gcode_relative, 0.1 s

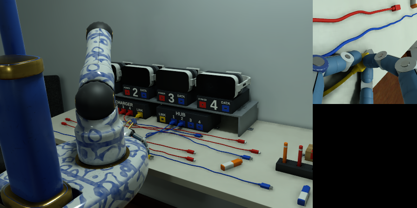R 345 73 16, 27 -77 -58, -71 -56 42, 7, tips 0 -14 144, 5 3 141, -12 10 145. Base. Camera -518 -651 612, 75 57 -33, 59 -81 -6

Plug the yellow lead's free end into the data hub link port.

G91 G1 X0.0 Y-0.2 Z3.1 A0.0 B0.0 C0.0 S0.0
